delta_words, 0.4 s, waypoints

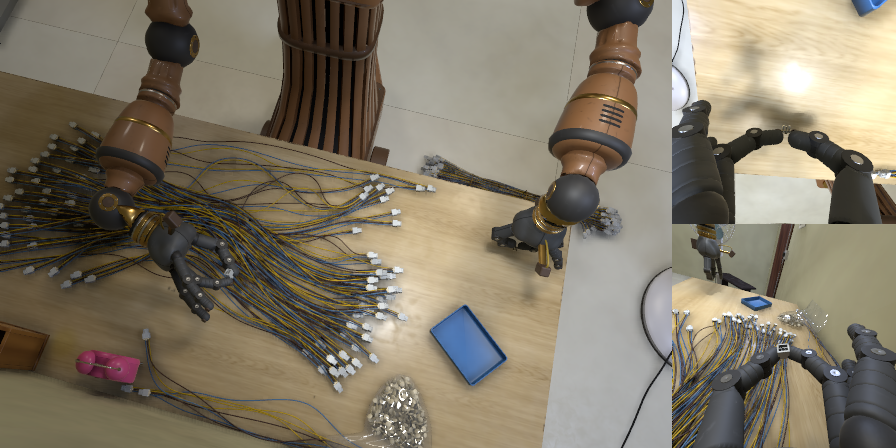R -188 917 202, 86 17 -47, -38 -38 -84, 4, tips 0 -13 145, 23 78 145, 0 9 146, -23 78 145. L 365 1007 281, -5 100 -6, -98 -4 18, 4, tips 0 13 129, 23 -86 141, 0 -8 131, -23 -87 141. Camera 1056, 1 95 31, 100 -1 0

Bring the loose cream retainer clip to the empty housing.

R left 1 near 1 close 4t500508496i500500500m500487494r500500500 L left 57 up 31 near 8 tipaway 2 ccw 14 tipleft 10 close 4t500494495i500505503m500511494r500506503
